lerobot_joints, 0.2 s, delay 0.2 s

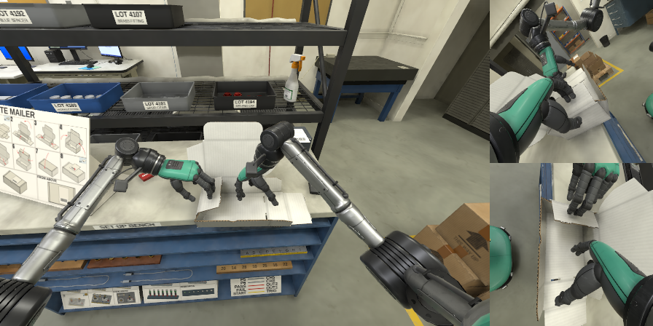R joints 40 20 -32 98 43 -101 -11, 472 -103 273, -21 -26 -94, 60 73 -34, 96, tips 15 -12 123, 24 106 124, 6 106 125, -10 40 66, -22 39 60. L joints 44 23 -30 76 92 -86 -70, 497 61 284, -5 -34 -94, 12 93 -35, 41, tips 15 -19 125, 24 -75 125, 7 -74 125, -10 -40 66, -21 -39 59. Torso joints 322. Base. Head -8 36. Camera 110 -12 710, 77 -11 -63, -14 -99 1
{"right_j1.pos": 40.4, "right_j2.pos": 20.3, "right_j3.pos": -32.1, "right_j4.pos": 98.2, "right_j5.pos": 42.9, "right_j6.pos": -101.1, "right_j7.pos": -11.3, "right_grip.pos": 100, "right_thumb_x.pos": 14.9, "right_thumb_y.pos": -12.1, "right_thumb_z.pos": 122.8, "right_index_x.pos": 23.7, "right_index_y.pos": 105.6, "right_index_z.pos": 124.0, "right_middle_x.pos": 6.0, "right_middle_y.pos": 105.7, "right_middle_z.pos": 125.4, "right_ring_x.pos": -9.9, "right_ring_y.pos": 40.1, "right_ring_z.pos": 66.2, "right_little_x.pos": -21.7, "right_little_y.pos": 38.9, "right_little_z.pos": 60.0, "left_j1.pos": 43.9, "left_j2.pos": 23.3, "left_j3.pos": -29.8, "left_j4.pos": 76.3, "left_j5.pos": 92.1, "left_j6.pos": -86.4, "left_j7.pos": -70.5, "left_grip.pos": 43, "left_thumb_x.pos": 15.1, "left_thumb_y.pos": -18.8, "left_thumb_z.pos": 124.6, "left_index_x.pos": 23.8, "left_index_y.pos": -75.3, "left_index_z.pos": 125.1, "left_middle_x.pos": 6.7, "left_middle_y.pos": -74.2, "left_middle_z.pos": 124.9, "left_ring_x.pos": -9.8, "left_ring_y.pos": -40.3, "left_ring_z.pos": 66.0, "left_little_x.pos": -21.3, "left_little_y.pos": -39.3, "left_little_z.pos": 59.5, "t1.pos": 321.8, "forward.pos": 0.0, "left.pos": 0.0, "turn_left.pos": 0.0, "pan.pos": -8.1, "tilt.pos": 36.0}

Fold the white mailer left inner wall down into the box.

{"right_j1.pos": 35.8, "right_j2.pos": 16.0, "right_j3.pos": -32.0, "right_j4.pos": 104.2, "right_j5.pos": 29.1, "right_j6.pos": -106.1, "right_j7.pos": 16.6, "right_grip.pos": 100, "right_thumb_x.pos": 15.4, "right_thumb_y.pos": -11.9, "right_thumb_z.pos": 123.1, "right_index_x.pos": 23.7, "right_index_y.pos": 105.7, "right_index_z.pos": 124.0, "right_middle_x.pos": 6.0, "right_middle_y.pos": 106.0, "right_middle_z.pos": 125.3, "right_ring_x.pos": -9.9, "right_ring_y.pos": 40.1, "right_ring_z.pos": 66.1, "right_little_x.pos": -21.2, "right_little_y.pos": 38.7, "right_little_z.pos": 60.3, "left_j1.pos": 43.8, "left_j2.pos": 23.3, "left_j3.pos": -29.8, "left_j4.pos": 76.1, "left_j5.pos": 92.0, "left_j6.pos": -86.3, "left_j7.pos": -70.5, "left_grip.pos": 43, "left_thumb_x.pos": 15.3, "left_thumb_y.pos": -18.5, "left_thumb_z.pos": 124.9, "left_index_x.pos": 23.8, "left_index_y.pos": -74.5, "left_index_z.pos": 125.7, "left_middle_x.pos": 6.6, "left_middle_y.pos": -75.2, "left_middle_z.pos": 125.1, "left_ring_x.pos": -9.9, "left_ring_y.pos": -40.2, "left_ring_z.pos": 66.1, "left_little_x.pos": -21.0, "left_little_y.pos": -39.3, "left_little_z.pos": 59.6, "t1.pos": 321.7, "forward.pos": 0.0, "left.pos": 0.0, "turn_left.pos": 0.0, "pan.pos": -8.1, "tilt.pos": 36.0}
